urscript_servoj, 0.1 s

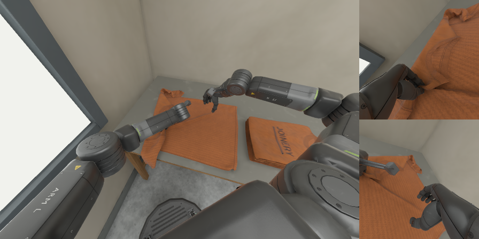R joints 82 83 -83 117 -117 59 -137, 448 -390 148, -1 0 -100, 100 -4 -1, 55, tips 15 12 124, 21 82 125, 4 82 125, -13 83 122, -28 85 110. L joints 73 -21 -94 50 37 -92 107, 509 -153 20, 2 1 -100, -85 -53 -3, 0, tips 14 -40 125, 22 -52 126, 4 -52 126, -12 -48 122, -28 -49 109. Torso joints 287. Base. Head -25 46. Camera 86 -38 576, 60 -29 -75, -42 -91 2
servoj([1.4387, 1.4538, -1.4519, 2.0359, -2.0384, 1.0296, -2.3938]) # right
rq_move(108) # right
set_thumb([0.015, 0.012, 0.124]) # right
set_index([0.021, 0.082, 0.125]) # right
set_middle([0.004, 0.082, 0.125]) # right
set_ring([-0.013, 0.083, 0.122]) # right
set_little([-0.028, 0.085, 0.110]) # right
servoj([1.2754, -0.3727, -1.6368, 0.8715, 0.6426, -1.6056, 1.8714]) # left
rq_move(255) # left
set_thumb([0.014, -0.040, 0.125]) # left
set_index([0.022, -0.052, 0.126]) # left
set_middle([0.004, -0.052, 0.126]) # left
set_ring([-0.012, -0.048, 0.122]) # left
set_little([-0.028, -0.049, 0.109]) # left
set_torso([0.287])
set_base([0.000, 0.000, 0.0000])
set_head([-0.4362, 0.8040])

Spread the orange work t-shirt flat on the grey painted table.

rq_move(107) # right
set_index([0.021, 0.083, 0.125]) # right
set_little([-0.028, 0.086, 0.110]) # right
servoj([1.2980, -0.3450, -1.6157, 0.9143, 0.6525, -1.6283, 1.8635]) # left
set_thumb([0.019, -0.073, 0.109]) # left
set_index([0.019, -0.033, 0.117]) # left
set_middle([0.005, -0.042, 0.121]) # left
set_little([-0.027, -0.049, 0.109]) # left
set_head([-0.4384, 0.8042])
